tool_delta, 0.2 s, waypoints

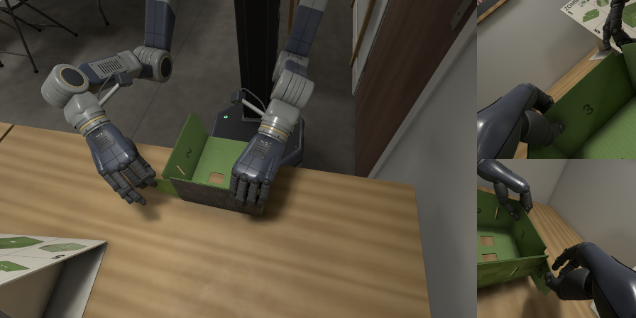R -241 512 304, 28 95 -13, 49 -26 -84, 0, tips 28 50 120, 21 75 125, 4 55 125, -12 107 122, -28 105 102. L -31 519 250, -22 90 -38, 45 44 78, 0, tips 16 -42 123, 21 -56 125, 4 -52 124, -12 -51 122, -28 -52 109. Base. Camera 601, -6 83 55, 100 7 0

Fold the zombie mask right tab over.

R497497514500500500501t500500500i500501500m500500500r500500500l500500500 L500502506501500501500t502473486i498520491m500507496r500500500l500500500 B500500500
